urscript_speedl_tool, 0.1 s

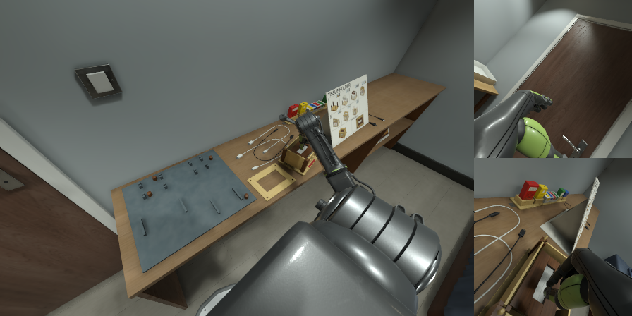R 312 530 603, 3 100 3, 67 -5 75, 0, tips 15 38 125, 17 51 125, 6 43 74, -10 40 66, -22 38 60. L -486 244 -182, -24 0 97, 92 33 23, 96, tips 15 12 123, 21 -106 124, 4 -106 125, -13 -107 122, -28 -104 102. Base. Head -40 45. Camera 632, 0 71 70, 100 0 0

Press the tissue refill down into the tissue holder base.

speedl(in_tool([-0.001, 0.002, 0.055, 0.00, 0.00, 0.00]), a=5) # right
rq_move(255) # right
set_thumb([0.005, 0.047, -0.018]) # right
set_index([0.004, -0.055, -0.021]) # right
set_middle([0.000, 0.000, 0.000]) # right
set_ring([0.000, 0.000, 0.000]) # right
set_little([0.000, 0.000, 0.000]) # right
speedl(in_tool([0.000, 0.000, 0.000, 0.00, 0.00, 0.00]), a=5) # left
rq_move(0) # left
set_thumb([0.000, 0.000, 0.000]) # left
set_index([0.000, 0.000, 0.000]) # left
set_middle([0.000, 0.000, 0.000]) # left
set_ring([0.000, 0.000, 0.000]) # left
set_little([0.000, 0.000, 0.000]) # left
set_base([0.000, 0.000, 0.00])
set_head([0.00, 0.00])
